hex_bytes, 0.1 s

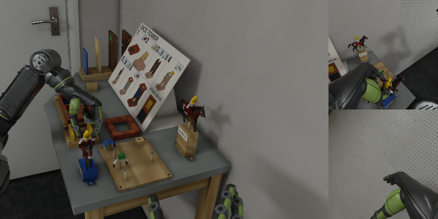R 73 346 334, 8 -14 99, 93 -34 -12, 96, tips 15 -12 123, 21 106 124, 4 106 125, -13 107 122, -28 104 102. L -160 515 706, 11 85 -52, -98 2 -17, 10, tips 16 -29 124, 16 -65 125, 6 -43 69, -10 -41 62, -21 -40 56. Camera 655, 5 51 86, 100 -10 0

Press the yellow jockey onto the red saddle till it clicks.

800800800800800800000800800800800800800800800800800800800800800800800800800800800800E3D8008008008008008008017FE80D80080380C7FB80880D
